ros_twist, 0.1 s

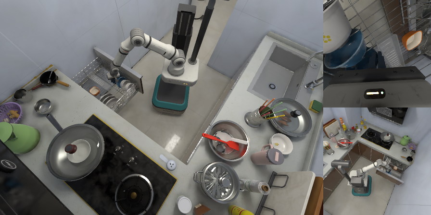R 240 -605 611, 6 -34 -94, 62 -72 31, 4. Base. Camera 979 -21 1857, -40 -4 -92, -17 98 3

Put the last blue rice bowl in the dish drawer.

twist: {linear: {x: -0.002, y: 0.002, z: -0.008}, angular: {x: -0.02, y: -0.06, z: 0.01}}
gripper: {position: 0.014}
cmd_vel: {linear: {x: 0.000, y: 0.000}, angular: {z: 0.00}}
